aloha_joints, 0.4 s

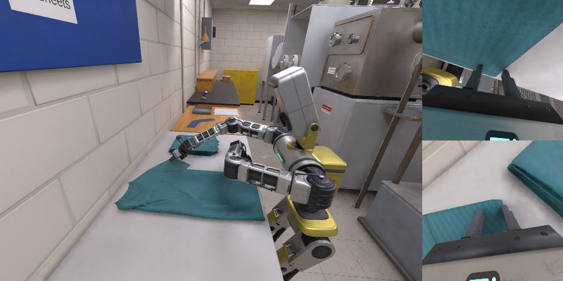R joints 94 34 -116 65 -123 55 -98, 677 -342 868, 58 -36 -73, -53 -85 0, 42. L joints 87 -24 -99 76 -64 72 -72, 192 -223 867, -45 -11 -88, 25 -97 0, 42. Torso joints 354. Base. Camera 383 753 1501, 4 -91 -41, -100 -6 4
[1.520, -0.412, -1.720, 1.320, -1.115, 1.260, -1.259, 0.38, 1.633, 0.599, -2.022, 1.132, -2.143, 0.955, -1.712, 0.38, 0.354, 0.000, 0.000, 0.000]

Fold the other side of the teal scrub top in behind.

[1.517, -0.397, -1.727, 1.344, -1.120, 1.252, -1.253, 0.26, 1.623, 0.580, -2.017, 1.107, -2.133, 0.950, -1.716, 0.26, 0.353, 0.000, 0.000, 0.000]
